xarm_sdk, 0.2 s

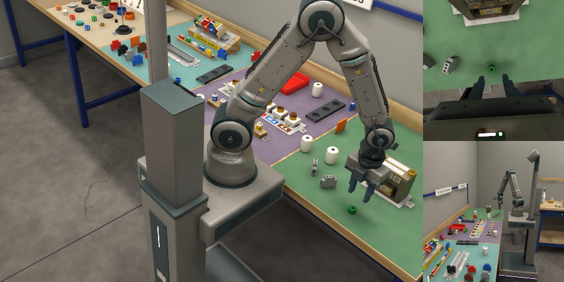R 293 -301 85, 1 -1 -100, -3 -100 1, 40. Base. Camera -634 -677 968, 53 58 -62, 75 -66 3
arm.set_servo_cartesian([293.2, -300.9, 85.1, 179.6, -0.4, -2.0])
arm.set_gripper_position(312)
base.move(0.0, 0.0, 0.0)

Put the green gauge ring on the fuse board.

arm.set_servo_cartesian([293.6, -300.2, 80.1, 179.4, -0.4, -2.0])
